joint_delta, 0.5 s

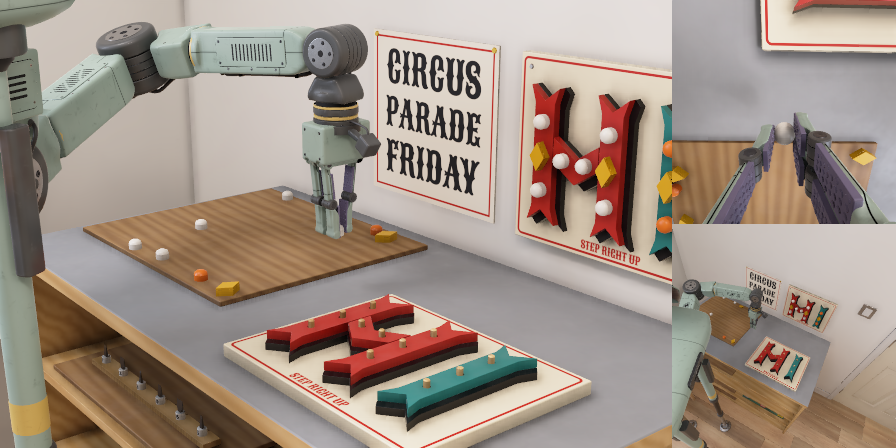R joints -9 106 81 107 72 94 17, 545 -339 110, 0 1 -100, -89 45 0, 19. Torso joints 615. Base. Camera -751 -963 556, 86 42 -30, 43 -90 -1

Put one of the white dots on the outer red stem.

R658519526474488476374491 B500500500
